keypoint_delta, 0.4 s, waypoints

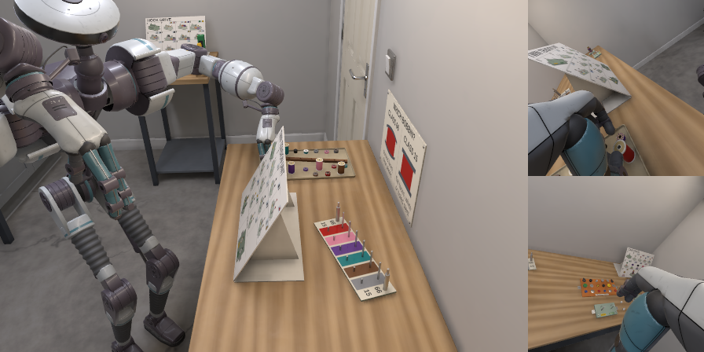R -295 374 576, 0 100 0, 77 0 -64, 119, tips 21 -14 152, 30 130 154, 6 130 155. L -29 790 1371, 0 100 -6, 5 6 100, 18, tips 24 -31 133, 26 -85 135, 8 -54 93. Base. Camera 1643, -2 53 85, 100 4 0

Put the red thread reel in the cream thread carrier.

L500524501501501504500500495t500500500i500500500m500500500 B500500500
